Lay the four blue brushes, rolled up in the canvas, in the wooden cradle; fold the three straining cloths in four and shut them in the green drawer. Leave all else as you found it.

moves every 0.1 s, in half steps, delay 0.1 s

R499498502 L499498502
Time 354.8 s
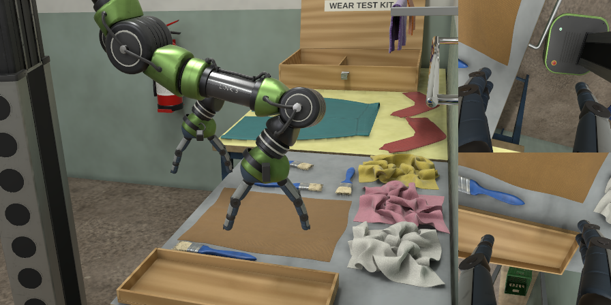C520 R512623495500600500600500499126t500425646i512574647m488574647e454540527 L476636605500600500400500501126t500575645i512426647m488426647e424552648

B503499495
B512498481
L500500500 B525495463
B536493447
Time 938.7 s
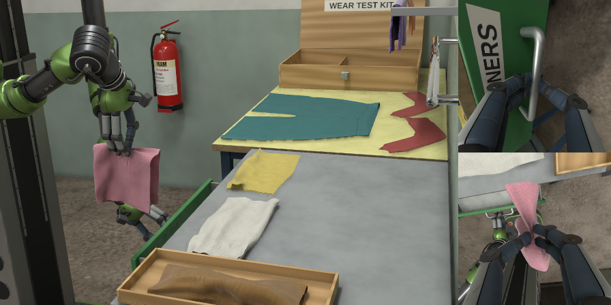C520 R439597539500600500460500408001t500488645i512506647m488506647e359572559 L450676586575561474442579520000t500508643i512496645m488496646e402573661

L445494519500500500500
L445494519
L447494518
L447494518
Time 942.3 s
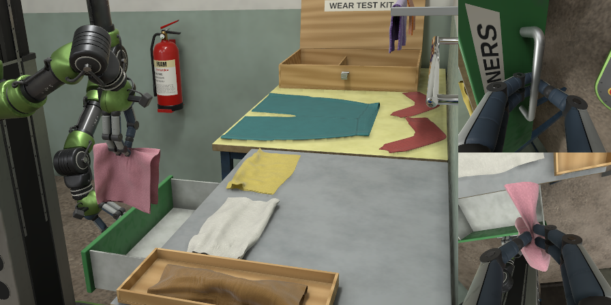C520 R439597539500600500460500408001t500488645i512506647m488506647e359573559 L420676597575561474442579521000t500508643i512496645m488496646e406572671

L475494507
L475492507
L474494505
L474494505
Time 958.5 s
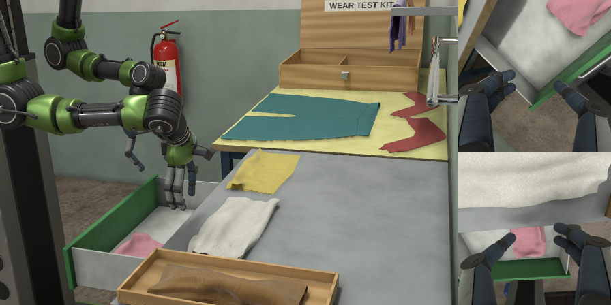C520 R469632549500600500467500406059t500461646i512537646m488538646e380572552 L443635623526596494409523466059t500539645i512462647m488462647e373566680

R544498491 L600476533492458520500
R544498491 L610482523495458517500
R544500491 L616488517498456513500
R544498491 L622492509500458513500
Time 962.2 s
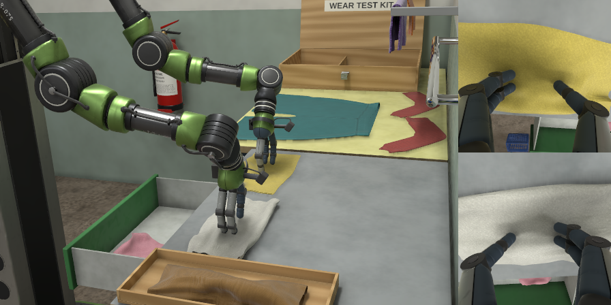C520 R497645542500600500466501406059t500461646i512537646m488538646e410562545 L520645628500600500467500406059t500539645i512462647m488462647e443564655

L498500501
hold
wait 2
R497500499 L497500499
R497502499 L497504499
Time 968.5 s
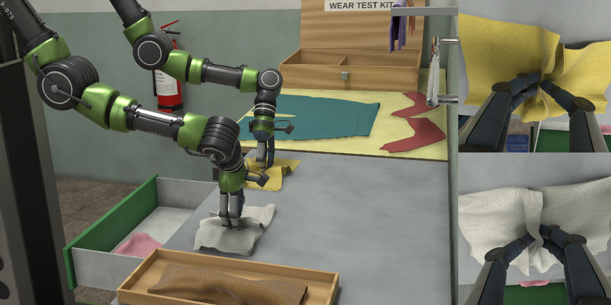C520 R497646542500600500467500406000t500494645i512510646m488510646e412561544 L520646628501600500467500406001t500518644i512500646m488499645e444563655

R496442499 L496442499501500502500
R496430501 L496430499
R496426501 L496426499
R496428501502500499500 L497426499
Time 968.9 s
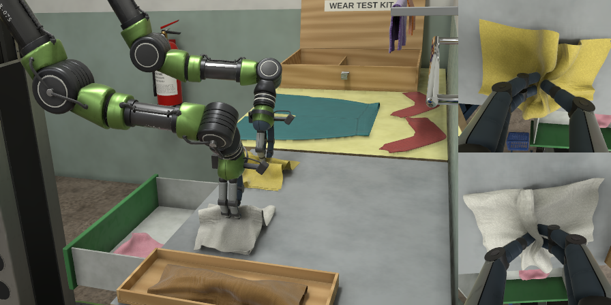C520 R497637542500600500467500406000t500494645i512510646m488510646e409563545 L519638628500600500467500406000t500517644i512500646m488499645e441565655

R498428501 L497426499
R498428501 L497426499499500503500
R496426501504500499500 L497426499494500502500
R496426501504500499500 L497426499491500503500
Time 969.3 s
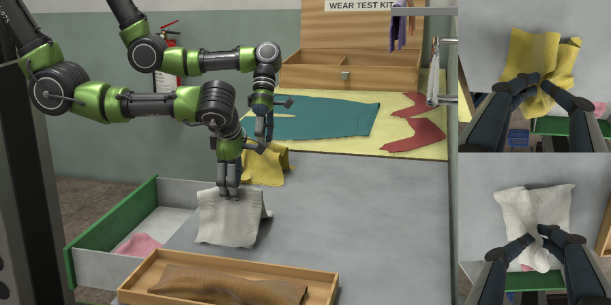C520 R497626542500600500467501406000t500494645i512510646m488510646e407564546 L519626628500600500467500406000t500517644i512500646m488499645e439565655

R496426501506500498500 L497426499489500504500
R496428501506500498500 L495426498489500504500
R496428501506500498500 L495428498489500504500
R496432499506500498500 L495434498489500504500
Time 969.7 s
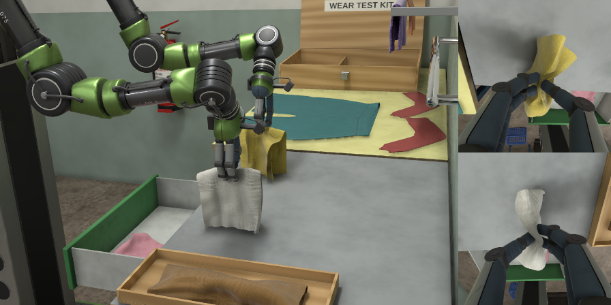C520 R496614542501600503467504406000t500494645i512510646m488510646e406564545 L519614628498600494467494406000t500517644i512500646m488499645e440565656

R497440499506500498500 L497440497489500506500
R497452499 L497452499
R498464501 L497462499494500502500
R498476501502500499500 L496478499496500501500
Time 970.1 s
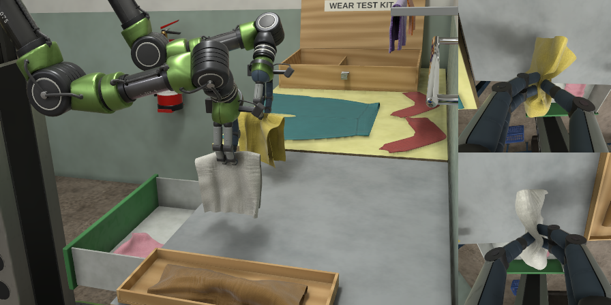C520 R496605542503600506467507406000t500494645i512510646m488510646e406564545 L519605627496599489467488406000t500517644i512500646m488500645e441565657

hold
hold
hold
L498498501
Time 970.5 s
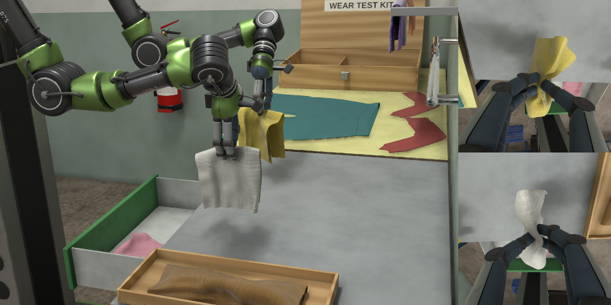C520 R496603542503600507467507406000t500494645i512510646m488510646e406564545 L518604627495599488467487406000t500517644i512500646m488500645e442564657

hold
hold
hold
hold
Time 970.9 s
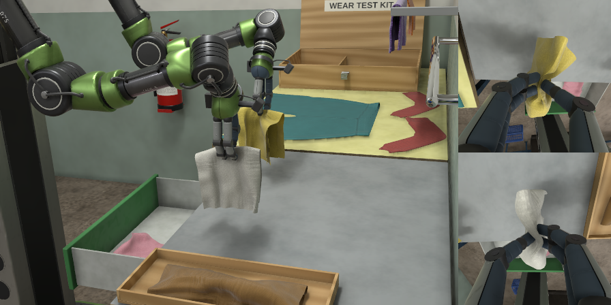C520 R496603542503600507467507406000t500494645i512510646m488510646e406564545 L519603627495599488467487406000t500517644i512500646m488500645e442564657

hold
hold
hold
hold
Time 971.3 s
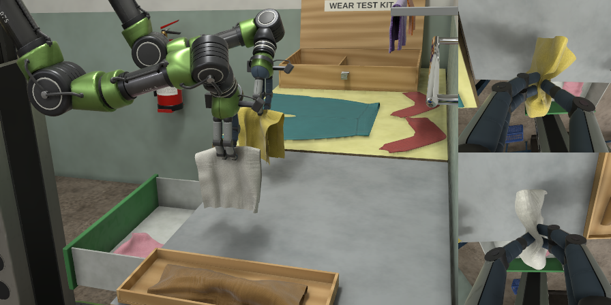C520 R496603542503600507467507406000t500494645i512510646m488510646e406564545 L519603627495599488467487406000t500517644i512500646m488500645e442564657

hold
hold
hold
hold
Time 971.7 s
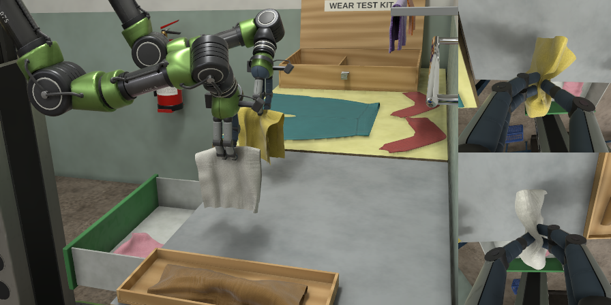C520 R496603542503600507467507406000t500494645i512510646m488510646e406564545 L519603627495599488467487406000t500517644i512500646m488500645e442564657

hold
hold
hold
hold
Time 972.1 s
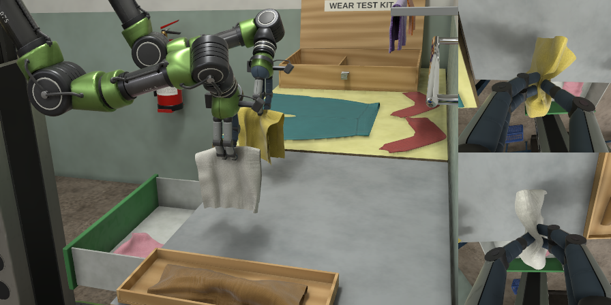C520 R496603542503600507467507406000t500494645i512510646m488510646e406564545 L519604627495599488467487406000t500517644i512500646m488500645e442564657

hold
L497498499
L485498493
L469498485498500501500
L449500475
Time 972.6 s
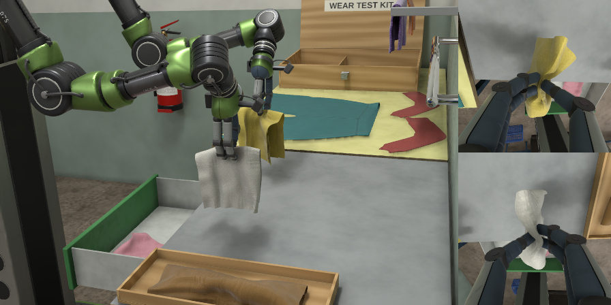C520 R496603542503600507467507406000t500494645i512510646m488510646e406564545 L518603627495599488467487406000t500517644i512500646m488500645e441564657

L434500468496500501500
L426500462496500501500
L420502460496500501500
L420502460496500501500
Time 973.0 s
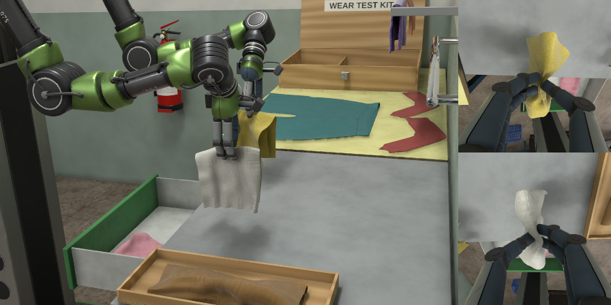C520 R496603542503600507467507406000t500494645i512510646m488510646e406564545 L510604622495599486468485407000t500517644i512500646m488500645e434568656

L420502460496500501500
L420502460494500502500
L419502460
L419502460494500502500
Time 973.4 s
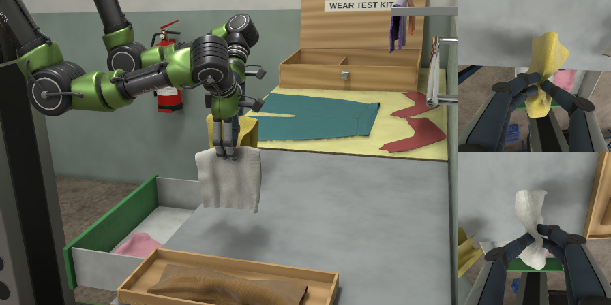C520 R496603542503600507467507406000t500494645i512510646m488510646e407564545 L498604616494599484468483407000t500517644i512500646m488500645e423571656

L420500460
L420500460496500501500
L420500460496500501500
L420502460496500501500
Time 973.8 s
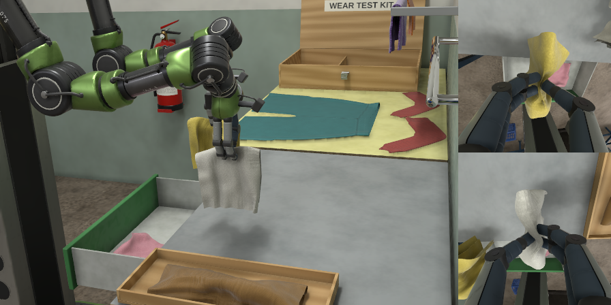C520 R496603542503600507467507406000t500494645i512510646m488510646e407564545 L485604609494598482468481407000t500517644i512500646m488500645e413572657

L420502460494500502500
L419502460
L419502460494500502500
L420502460
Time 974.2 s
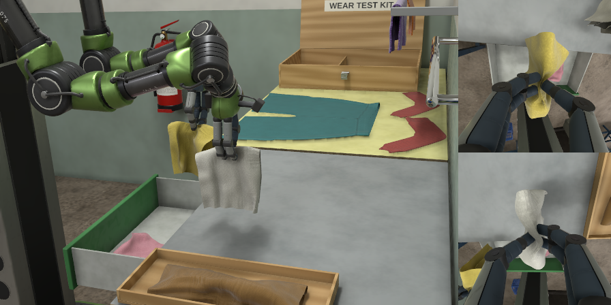C520 R496603542503600507467507406000t500494645i512510646m488510646e407564545 L473605603493598480468479408000t500517644i512500646m488500645e403573660

L422506459494500502500
L427512455494500502500
L431520452492500503500
L439530447491500503500
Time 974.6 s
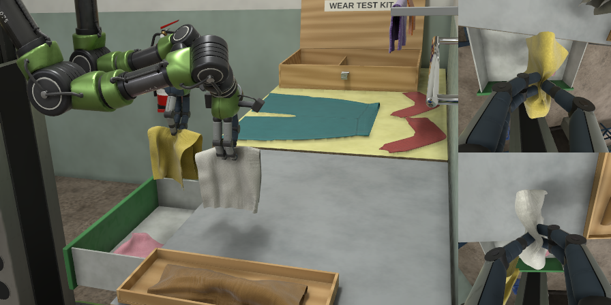C520 R496603542503600507467507406000t500494645i512510646m488510646e407564545 L461606596492597478468477408000t500517644i512500646m488500645e395573664

L447538444489500504500
L453546444489500504500
L460548446489500504500
L472536461491500503500
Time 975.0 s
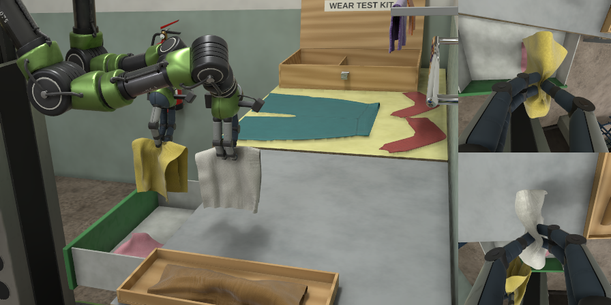C520 R496603542503600507467507406000t500494645i512510646m488510646e407563545 L452611587490596473469472409000t500517644i512500646m488500645e392572667

L484520478
hold
hold
hold
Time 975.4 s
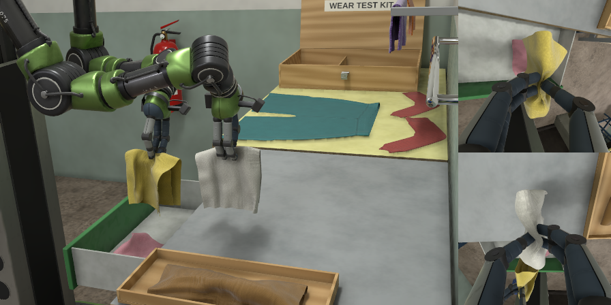C520 R496603542503600507467507406000t500494645i512510646m488510646e407563545 L449616582489595470469468410000t500517644i512500646m488500645e392572668

hold
hold
L488518483496500499500
L476536466492500501500
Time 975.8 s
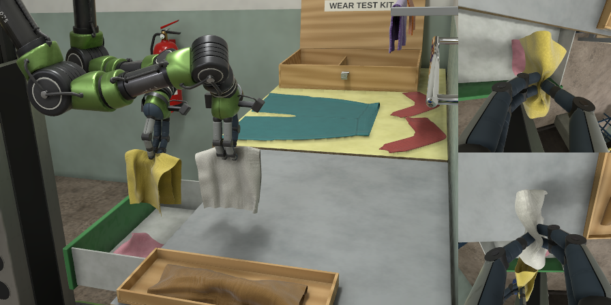C520 R496603542503600507467507406000t500494645i512510646m488510646e407563545 L449616582489595470469468411000t500517644i512500646m488500645e392572668

L467552454490500501500
L467558452489500504500
L472566463487500505500
L480574477485500505500
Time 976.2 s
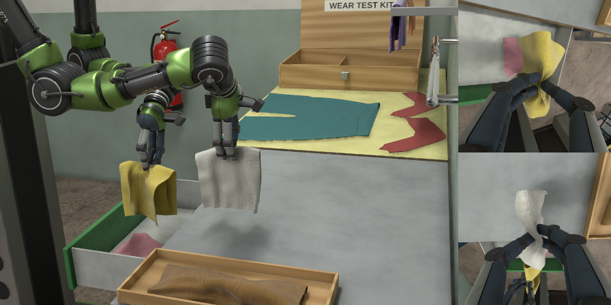C520 R496603542503600507467507406000t500494645i512510646m488510646e407564545 L445623576488593466469464412000t500517644i512500646m488500645e393572669

L489578499483500506500
L501578521483500506500
L509574537485500505500
L514572548487500505500
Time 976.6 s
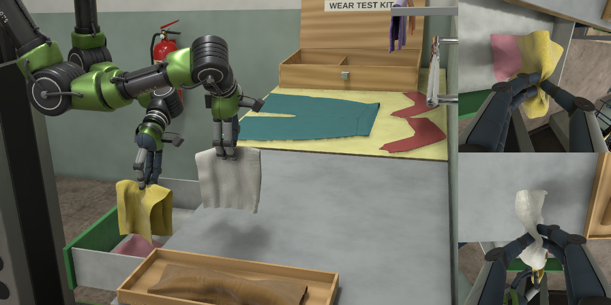C520 R496603542503600507467507406000t500494645i512510646m488510646e407563545 L443635574485590458470456415000t500517644i512500646m488500645e394572668

L518568551494500500500
L519566555
L518562557504500499500
L518560559506500498500
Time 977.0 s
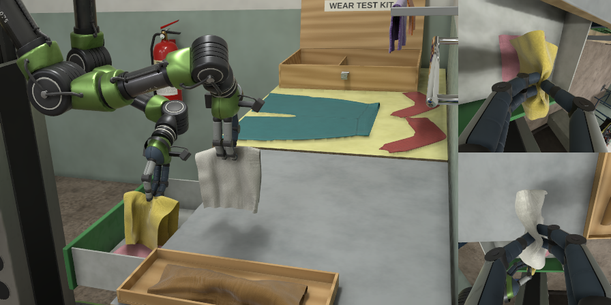C520 R496603542503600507467507406000t500494645i512510646m488510646e407563545 L445646581484587453471451418000t500517644i512500646m488500645e393572666

L518560559508500497500
L519558561508500497500
L521556560511500496500
L522554562515500495500
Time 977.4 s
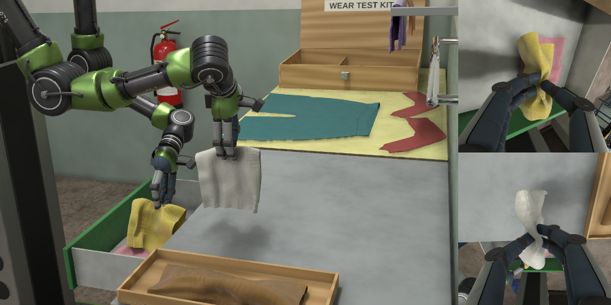C520 R496603542503600507467507406000t500494645i512510646m488510646e407564545 L449656591485588456471453417000t500517644i512500646m488500645e395572664

L520554563523500492500
L520552565526500491500
L520548565530500490500
L523546566531500487500
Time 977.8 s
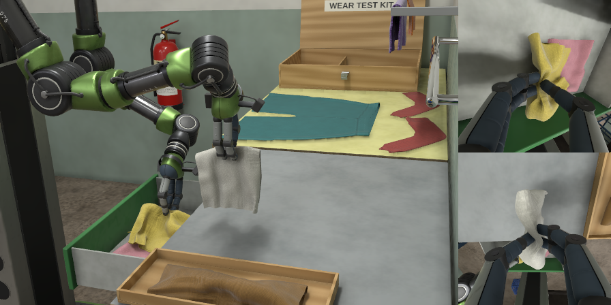C520 R496603542503600507467507406000t500494645i512510646m488510646e407564545 L452664601488593465469463412000t500517644i512500646m488500645e396573662

L522540562531500487500
L520532557530500488500
L516524545526500491500
L512518534521500493500
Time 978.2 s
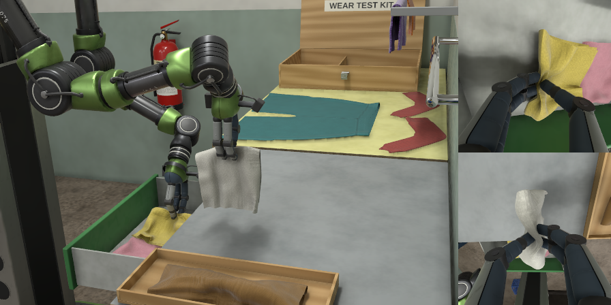C520 R496603542503600507467507406000t500494645i512510646m488510646e407564545 L456672611494598480467479408000t500517644i512500646m488500645e397573662

L505510521513500495500
L502504512508500497500
hold
hold
